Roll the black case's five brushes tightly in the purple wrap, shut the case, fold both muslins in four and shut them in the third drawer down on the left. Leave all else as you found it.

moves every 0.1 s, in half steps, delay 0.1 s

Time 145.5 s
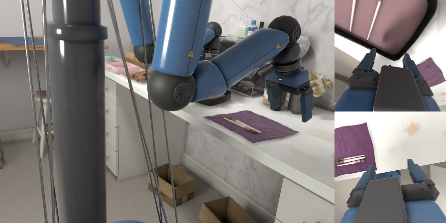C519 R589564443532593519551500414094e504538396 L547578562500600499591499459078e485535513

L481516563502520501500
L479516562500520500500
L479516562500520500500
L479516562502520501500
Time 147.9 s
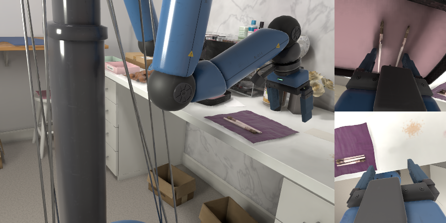C519 R589564443532593519551500414094e504538396 L537593589500600500574500433074e488531527

L500500500500500500497
L500500500500500500497
hold
hold
L500500500500500500496
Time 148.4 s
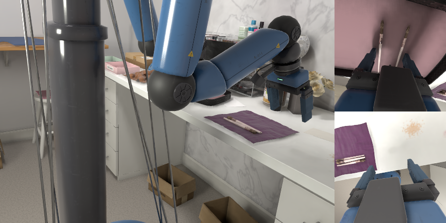C519 R589564443532593519551500414094e504538396 L538593589500600500574500433077e488531527

L500500500500500500497
hold
hold
L500498500500500500496
L500498500500500500497
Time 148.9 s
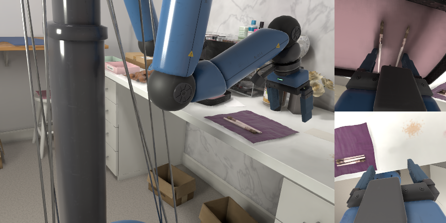C519 R589564443532593519551500414094e504538396 L538593589500600500574500433071e488531527

hold
hold
L500500500500500500497
hold
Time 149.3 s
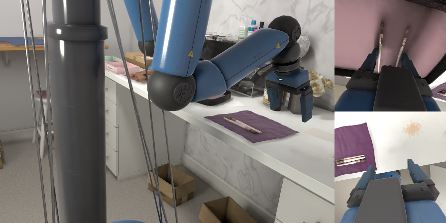C519 R589564443532593519551500414094e504538396 L538593589500600500574500433068e488531527

L500500500500500500497
hold
L500500500500500500497
hold
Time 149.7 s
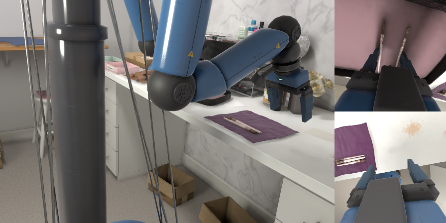C519 R589564443532593519551500414094e504538396 L538593589500600500574500433062e488531527

L500500500500500500497
hold
L500498500500500500497
hold
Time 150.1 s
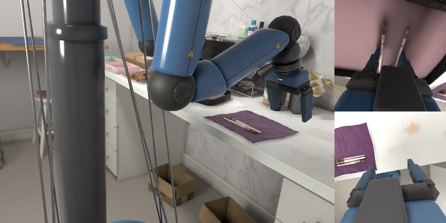C519 R589564443532593519551500414094e504538396 L538593589500600500574500433056e488531527

L498500499501500498497
L498500499
L500500500500500500497
hold
